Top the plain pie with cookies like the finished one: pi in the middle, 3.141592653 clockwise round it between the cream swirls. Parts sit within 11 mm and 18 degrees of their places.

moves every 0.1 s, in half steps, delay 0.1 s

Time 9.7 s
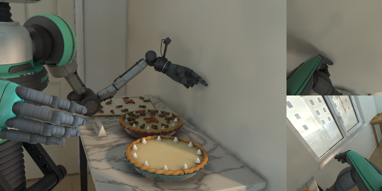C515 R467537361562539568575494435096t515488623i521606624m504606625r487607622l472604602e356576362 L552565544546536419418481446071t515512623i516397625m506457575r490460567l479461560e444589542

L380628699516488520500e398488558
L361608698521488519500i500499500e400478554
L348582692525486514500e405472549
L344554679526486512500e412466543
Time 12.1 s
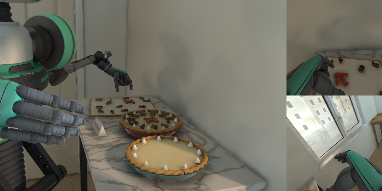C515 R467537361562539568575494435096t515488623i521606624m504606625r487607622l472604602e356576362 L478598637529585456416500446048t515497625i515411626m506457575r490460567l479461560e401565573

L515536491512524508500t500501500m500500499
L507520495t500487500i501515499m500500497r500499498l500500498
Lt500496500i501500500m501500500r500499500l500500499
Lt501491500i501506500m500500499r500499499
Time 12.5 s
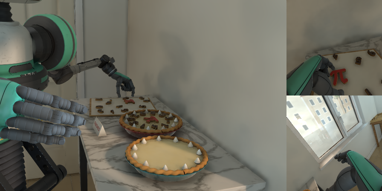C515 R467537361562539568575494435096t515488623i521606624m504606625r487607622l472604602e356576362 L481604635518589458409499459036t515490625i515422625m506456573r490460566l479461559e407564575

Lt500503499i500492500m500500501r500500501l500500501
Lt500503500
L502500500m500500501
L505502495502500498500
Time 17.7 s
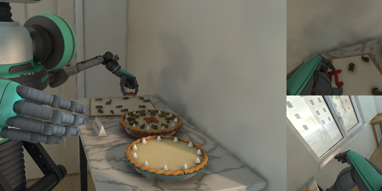C515 R467537361562539568575494435096t515488623i521606624m504606625r487607622l472604602e356576362 L486597624517592464410500457032t515487624i515424625m506455564r490459557l478459552e402567572

L553456381514500508500
L558472378513500506500
L560486376511500504500
L560492376511500506500
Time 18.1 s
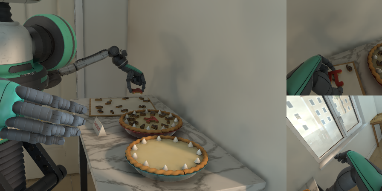C515 R467537361562539568575494434096t515488623i521606624m504606625r487607622l472604602e356576362 L496589601513596474410500457032t515487624i515424625m506455564r490458557l478459552e396568568

L560496374511498506500e518494511
L560498374509498505500e529492517
L555500373507500503500e540492520
L551500374505500503500
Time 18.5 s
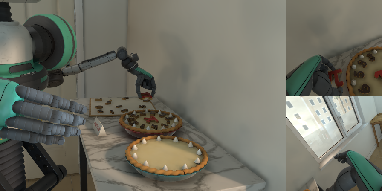C515 R467537361562539568575494434096t515488623i521606624m504606625r487607622l472604602e356576362 L508589576509598481410500456032t515487624i515424625m506455564r490458557l478459552e399568570

L545500371504500501500
L539500370502498500500
L532500367e568488519
L526500368498498498500e578482517
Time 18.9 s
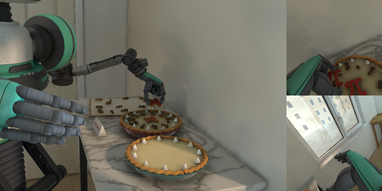C515 R467537361562539568575494434096t515488623i521606624m504606625r487607622l472604602e356576362 L516589550508598484411500455032t515487624i515424625m506455564r490458557l478459552e410567574

L520500367494500499500t501491500e583480512
L516500365491500497500e590478507
L511500364491500495500e596472502
L507500363489500494500e600472493
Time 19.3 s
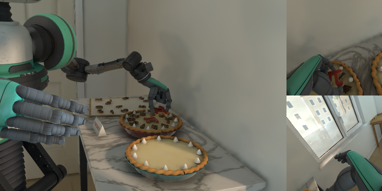C515 R467537361562539568575494434096t515488623i521606624m504606625r487607622l472604602e356576362 L520589523509598481411500455032t515487625i515424625m506455564r490458557l478459552e427562576

L503500366487500494500e597490475
L500504370487498494500e587530449
L502506368487498494500
L503508364485500494500
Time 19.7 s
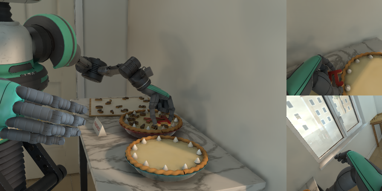C515 R467537361562539568575494434096t515488623i521606624m504606625r487607622l472604602e356576362 L520590497514596474412500453032t516487625i515424625m506455564r490458557l478459552e446561572

L504516367485502493500
L503526378482502491500
L504532406485500493500
L506534438487500494500
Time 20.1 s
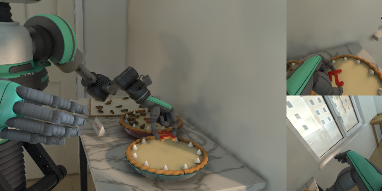C515 R467537361562539568575494434096t515488623i521606624m504606625r487607622l472604602e356576362 L522593471519592464411500453032t516487625i515424625m506455564r490458557l478459552e456576553

L505524469491500495500
L502512489
hold
hold
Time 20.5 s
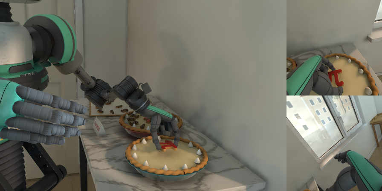C515 R467537361562539568575494435096t515488623i521606624m504606625r487607622l472604602e356576362 L523597465521589460412500453032t516487625i515424625m506455564r490458557l478459552e455581547

hold
L500502500
L500506502
L502510502
L503510504
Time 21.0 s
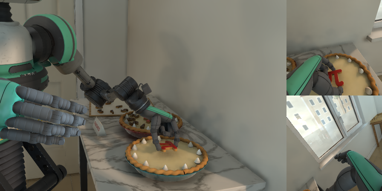C515 R467537361562539568575494435096t515488623i521606624m504606625r487607622l472604602e356576362 L523598465521589460411500453032t516487625i515424625m506455564r490458557l478459552e455581547

L500512502498498498500
L500512502
L500512502
L500510502
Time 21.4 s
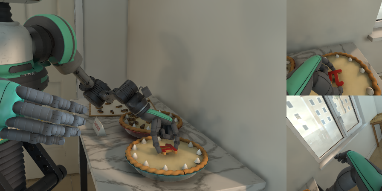C515 R467537361562539568575494435096t515488623i521606624m504606625r487607622l472604602e356576362 L523601466522589459412500453032t516487625i515424625m506455564r490458557l478459552e454581548

L500510500
L500508500
L500506500
L500506500
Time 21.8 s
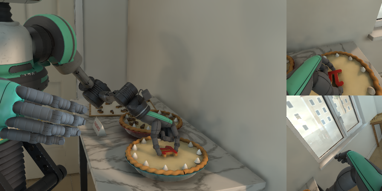C515 R467537361562539568575494435096t515488623i521606624m504606625r487607622l472604602e356576362 L523602466522589459412500453032t516487625i515424625m506455564r490458557l478459552e453581548

L500506500
L500506500
L500506500e505496503
L500500500e500500500
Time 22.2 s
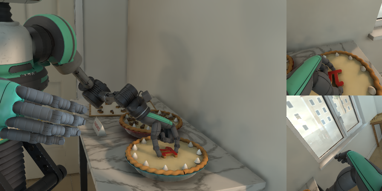C515 R467537361562539568575494435096t515488623i521606624m504606625r487607622l472604602e356576362 L523603466522589459412500453032t516487625i515424625m506455564r490458557l478459552e453581548

hold
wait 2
Lt499492499
hold
Li501507499
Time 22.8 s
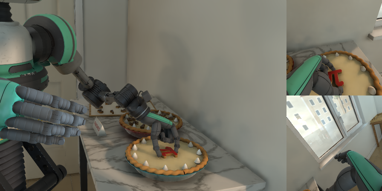C515 R467537361562539568575494435096t515488623i521606624m504606625r487607622l472604602e356576362 L523603466522589459412500453032t516487625i515424625m506455564r490458557l478459552e453581548

Lt500496500i501504500
L498498500t501500500i500499500
Lt500501500
L500498500t500502500i499498500
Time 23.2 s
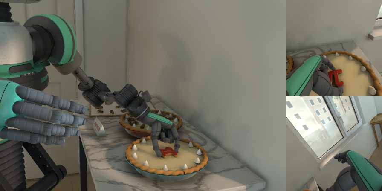C515 R467537361562539568575494435096t515488623i521606624m504606625r487607622l472604602e356576362 L523603466522589459412500453033t516487625i515423625m506455564r490458557l478459552e453581548

L500494500t500502500i500498500
L500486500t500503500i500497500
L494474503t500502500i500496500m500501503r500501502l500500502
L485462507500500502500m500501506r500501504
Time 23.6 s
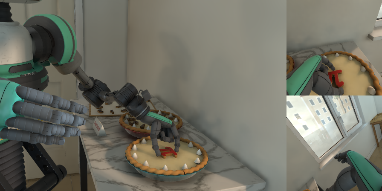C515 R467537361562539568575494435096t515488623i521606624m504606625r487607622l472604602e356576362 L523602466522589459412500453037t516490625i515420625m506455564r490458557l478459552e453581548

L477458510t499500500i500498500m500500506l501502505
L476464512t499499500m500500506r500503504
L481478509m500500505r500502504l500500503
Ll500500502
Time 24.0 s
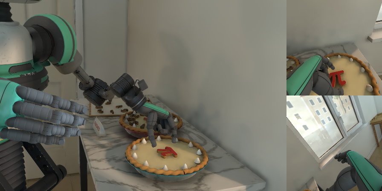C515 R467537361562539568575494435096t515488623i521606624m504606625r487607622l472604602e356576362 L519595467521589459412499453039t515491625i515417625m506456570r490459561l479461556e453580549

L498496500r500500502l500500502
hold
Lr500499501
L500500500i500499500r500499501l500500501
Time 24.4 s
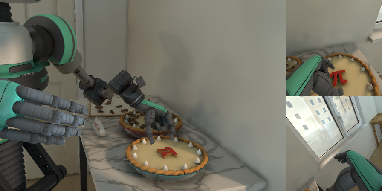C515 R467537361562539568575494435096t515488623i521606624m504606625r487607622l472604602e356576362 L518594468521589459412499453038t515490625i515417625m506456574r490461565l479461559e453580550

Lt500503500i500495501
Lt500510501i500488501
Lt500517500i500483500
Lt500518498i500483498r500500501
Lt500513498
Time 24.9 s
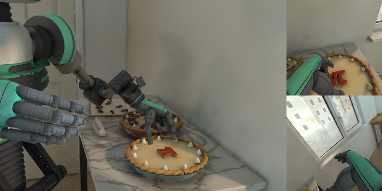C515 R467537361562539568575494435096t515488623i521606624m504606625r487607622l472604602e356576362 L518594468521589459412499453054t515500626i515405626m506456574r490460565l478461560e453580550

hold
hold
hold
hold
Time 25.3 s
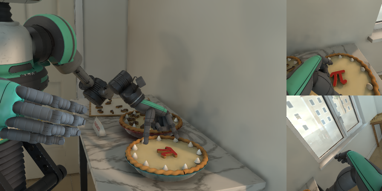C515 R467537361562539568575494435096t515488623i521606624m504606625r487607622l472604602e356576362 L518594468521589459412499453071t515512623i515396624m506456574r490460566l478461560e453580550

hold
L499486508504500501500t500496501i500501500
L498476523509498503500t500487502i500507501
L496476562511496504500t500484501i500511501
L493488601511494504500t500485496i500509500e473452580
L490496630509492505500t500488489e451430608
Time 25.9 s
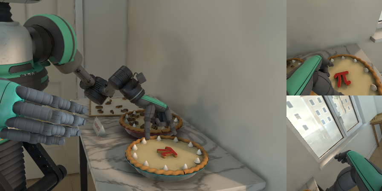C515 R467537361562539568575494434096t515488623i521606624m504606625r487607622l472604602e356576362 L518590473520591464413500451056t515501624i515405627m506456574r490460566l478461560e454578552

L487498638507492505500t501488484i500507491
L488498632507492505500t501491486i500509485e415440584
L489498626509492505500t501490492i501510483e399480548
L486500630507490505500t501490497i501509489e382508522
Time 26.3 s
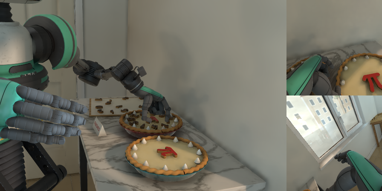C515 R467537362562539568575494435096t515488623i521606624m504606625r487607622l472604602e356576362 L515590499519593469415500447033t516485609i515417618m506456574r490460566l478461560e441564573

L481502637507490505500t501494499i502510496e373514507
L474502642507490503500i501510499e371514494
L465500642507490503500i501505500e376510485
L457502639507488503500i501504500e382506476
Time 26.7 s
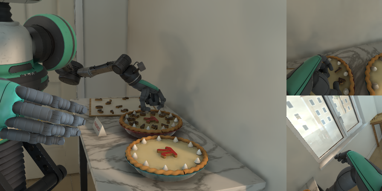C515 R467537361562539568575494435096t515488623i521606624m504606625r487607622l472604602e356576362 L512590525518595474418500443019t517477606i517429608m506456574r490460566l478461560e416566575

L454500636504488501500i500502500e391502470
L447500631502490502500t500497500e400502460
L441502628500490502500t500499500e413522444
L434500623500490500500t500498499i501503499m500500499r500500498l501500499
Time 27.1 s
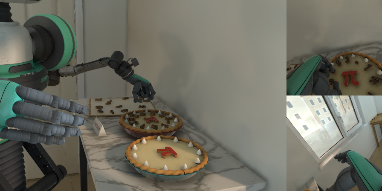C515 R467537361562539568575494435096t515488623i521606624m504606625r487607622l472604602e356576362 L503590553518596477422500437017t517476606i517433608m506456574r490460566l478461560e394566569

L428502622500490498500t500498500i500501500m500500501r499500500l501500500e436524436
L423500617500492498500i500502500m500501500r500500499e447516442
L420502613498492498500i499499501m500500501r500500501
L422506613498492498500i500499500
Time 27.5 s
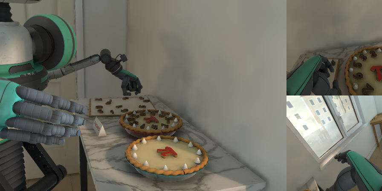C515 R467537361562539568575494435096t515488623i521606624m504606625r487607622l472604602e356576362 L489590577521595478426500433013t517474606i517434608m506457574r490460566l479461559e381571557

L420510615497492496500
L422516615497492496500
L425520616497490496500
L432534613498490498500
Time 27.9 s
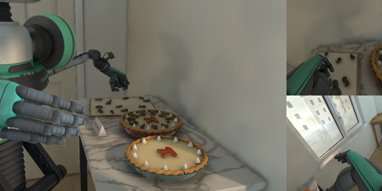C515 R467537361562539568575494435096t515488623i521606624m504606625r487607622l472604602e356576362 L474592600524594477430500429013t517473606i517433608m506457574r490460566l479461560e374569552

L438546612498492498500
L449562606498492498500
L458570598499492496500
L470562576500494498500
